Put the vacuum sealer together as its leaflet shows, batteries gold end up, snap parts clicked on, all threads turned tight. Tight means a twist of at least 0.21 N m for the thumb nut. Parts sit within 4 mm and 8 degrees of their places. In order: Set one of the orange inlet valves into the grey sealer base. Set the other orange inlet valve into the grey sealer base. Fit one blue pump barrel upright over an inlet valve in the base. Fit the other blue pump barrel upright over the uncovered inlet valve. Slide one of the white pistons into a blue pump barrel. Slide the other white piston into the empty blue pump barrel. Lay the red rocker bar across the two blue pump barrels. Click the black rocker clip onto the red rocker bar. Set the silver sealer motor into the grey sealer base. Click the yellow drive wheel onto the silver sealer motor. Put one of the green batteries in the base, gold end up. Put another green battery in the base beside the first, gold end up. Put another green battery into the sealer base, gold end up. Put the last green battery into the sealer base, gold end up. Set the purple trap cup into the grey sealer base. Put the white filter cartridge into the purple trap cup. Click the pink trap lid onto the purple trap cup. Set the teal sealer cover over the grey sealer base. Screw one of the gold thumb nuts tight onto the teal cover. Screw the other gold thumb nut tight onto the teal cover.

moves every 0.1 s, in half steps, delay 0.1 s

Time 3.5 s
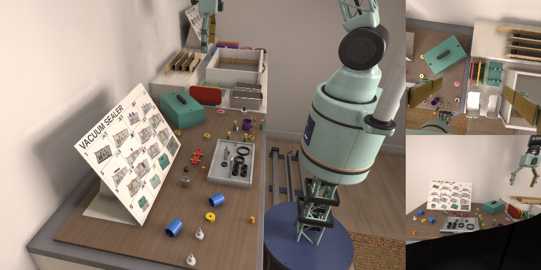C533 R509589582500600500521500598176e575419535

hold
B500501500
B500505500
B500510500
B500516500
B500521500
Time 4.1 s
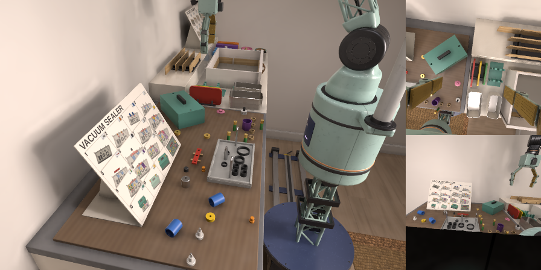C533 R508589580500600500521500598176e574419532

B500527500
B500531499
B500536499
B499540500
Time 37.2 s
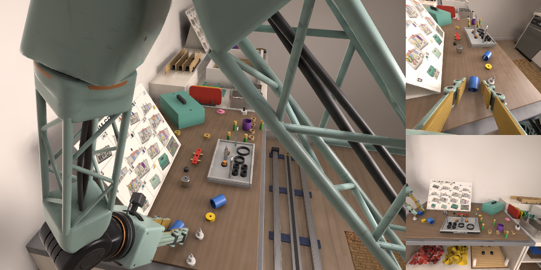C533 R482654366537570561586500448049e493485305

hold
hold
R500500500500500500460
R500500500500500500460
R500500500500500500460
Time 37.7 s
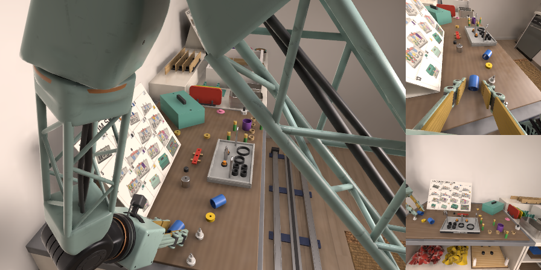C533 R482654366537570561586500448049e493485305

R500500500500500500460
R500500500500500500467
hold
hold
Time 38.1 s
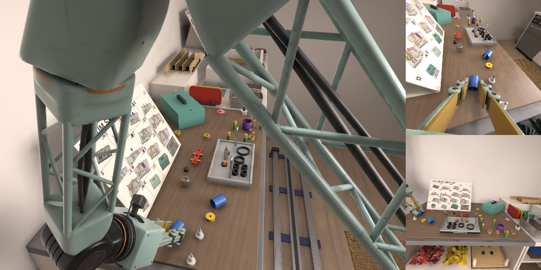C533 R482654366537570561586500448032e493485305

hold
R500488500
R499474502
R504462507495500503500
R509460517489500503500
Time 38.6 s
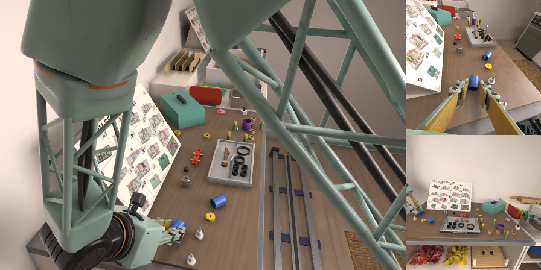C533 R482652366537570561586500448031e495483305

R523466540480498504500
R534474562473498507500
R539482572468498509500
R535486565466496511500
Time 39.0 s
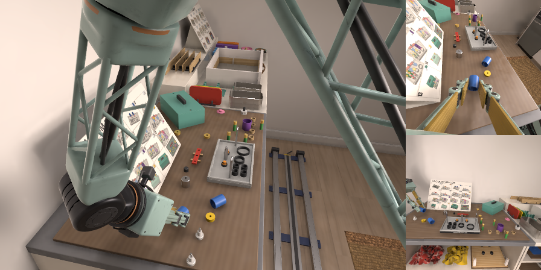C533 R486645374534579552586496450031e509474312

R532490560467496511500
R532490560467496511500
R531492557467496511500
R530492555469494512500
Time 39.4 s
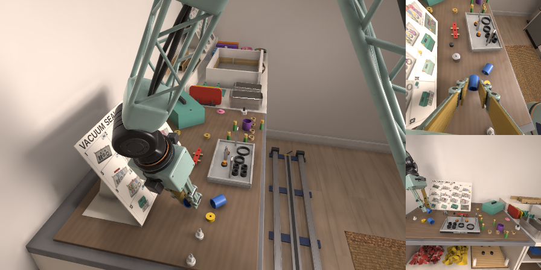C533 R494642388526593528588489454031e530467329

R528492552469494512500
R528490552469494512500
R530492555467494513500
R529494557467494513500
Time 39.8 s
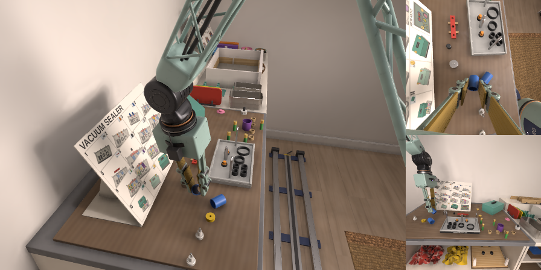C533 R500640399517598506591487460031e541467342

R529494557464494514500
R531492557464494516500
R536490563461494518500
R538490568459494519500
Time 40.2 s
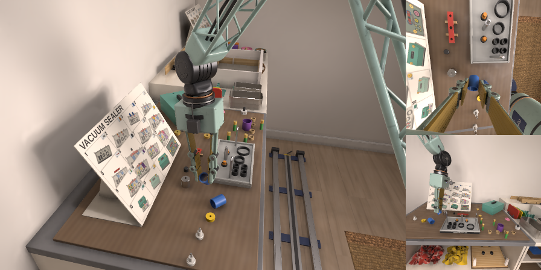C533 R507638412506598481594488468031e549473360

R539492572456494520500
R543490580454492520500
R546490585454494520500
R548492585459494519500
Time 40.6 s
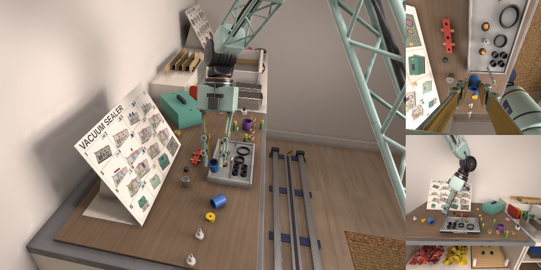C533 R515636428494588453597493476031e557490386

R546496583463496520500
R537506563473496515500
R525518541481498509500
R512526516
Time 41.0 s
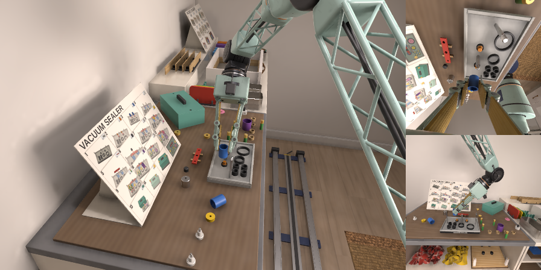C533 R523635443485573433598500479031e563509406

R505530504
R499524498501500498500
R499518498
R500510500
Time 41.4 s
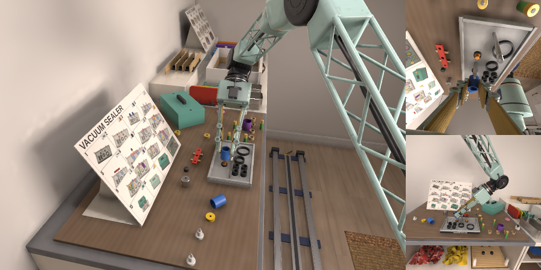C533 R524640444485571431598500479031e563513409

R500506500
R500504500
hold
hold
